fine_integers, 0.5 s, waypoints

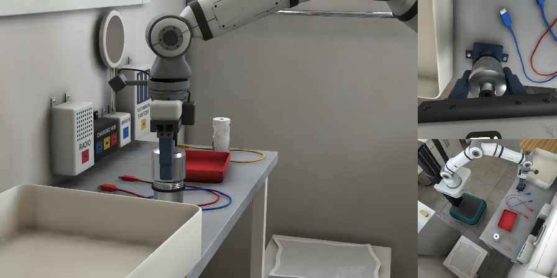R 703 213 113, -1 0 -100, 9 -100 0, 57. Camera 464 1340 429, 15 -96 -23, -99 -15 2
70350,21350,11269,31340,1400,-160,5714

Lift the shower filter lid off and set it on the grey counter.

70354,20864,15970,31347,1303,-151,4769
